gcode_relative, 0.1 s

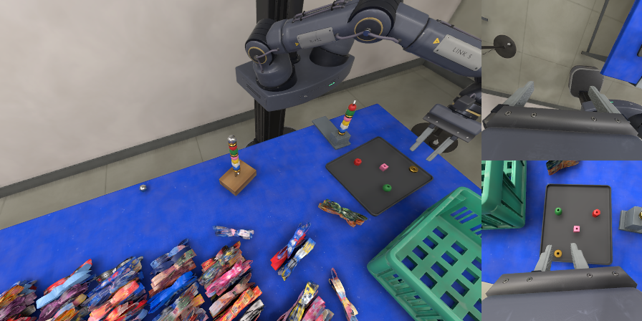R 607 -35 86, 4 -50 -86, -100 -9 1, 36. L 407 401 323, 0 0 -100, 0 -100 0, 110. Base. Camera 698 -641 607, -54 25 -80, 51 86 -8

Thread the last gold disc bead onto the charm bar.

T1 G91 G1 X3.2 Y1.0 Z-11.4 A-0.2 B0.0 C1.1 S35.7
